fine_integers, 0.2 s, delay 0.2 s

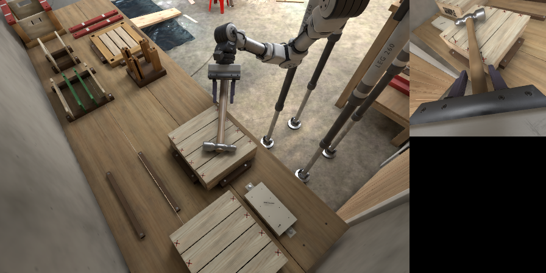R 592 -99 74, 53 59 -61, 75 -67 0, 48. Base. Camera 932 329 686, -27 -47 -84, -81 59 -7
59164,-9916,7398,-23176,-10405,-11330,4817,0,0,0

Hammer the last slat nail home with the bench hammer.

59164,-9916,7398,-23178,-10409,-11327,47,4,-12,0
